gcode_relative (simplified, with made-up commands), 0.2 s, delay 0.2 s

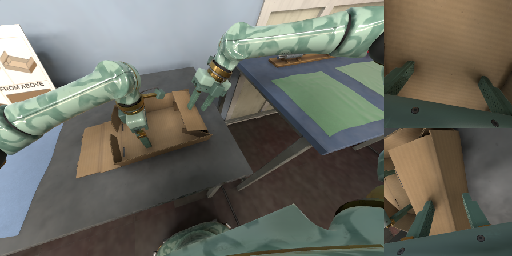R 541 -137 72, -2 46 -89, 4 -88 -47, 49. L 533 61 15, 0 0 -100, -100 -3 0, 110. Base. Head -17 54. Camera 233 -22 398, 56 -17 -81, -29 -96 0

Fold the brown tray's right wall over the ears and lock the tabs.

T1 G91 G1 X-0.7 Y2.3 Z-3.7 A-3.7 B-0.1 C0.0 S47.1
T2 G91 G1 X0.0 Y0.0 Z0.0 A0.0 B0.0 C0.0 S109.8
